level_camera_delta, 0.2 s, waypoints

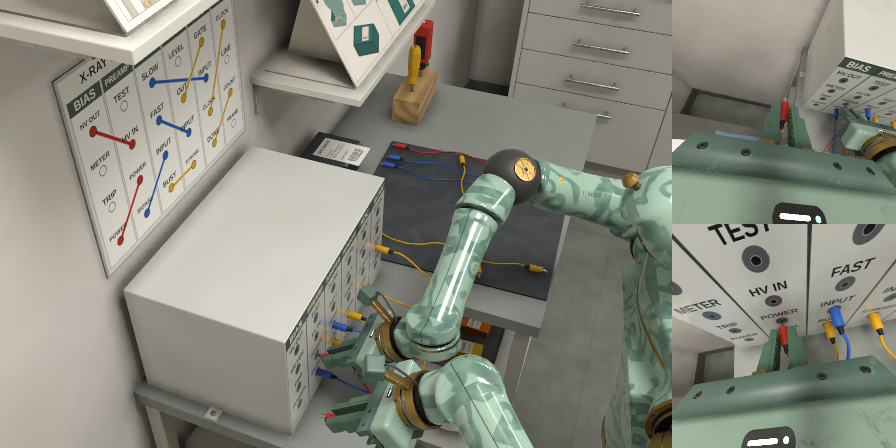R -5 954 787, -71 64 29, 38 0 93, 12. L 5 824 577, -71 64 28, 37 1 93, 12. Base. Camera 1891, 0 65 76, 100 0 0

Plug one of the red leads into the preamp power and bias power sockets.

R487500505500500499488 L500500500500500500488 B500500500
